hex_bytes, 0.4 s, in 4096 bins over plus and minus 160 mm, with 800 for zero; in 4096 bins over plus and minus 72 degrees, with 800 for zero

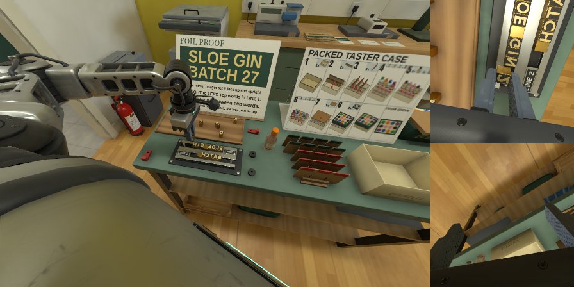R 418 198 -43, 0 100 0, -85 0 52, 110. L -86 379 334, 0 100 1, -26 1 -97, 18. Base. Head 31 52. Camera 453, 0 79 62, 100 0 0

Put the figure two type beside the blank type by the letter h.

800800800800800800000908A188557F98017A2DE2800800800800800
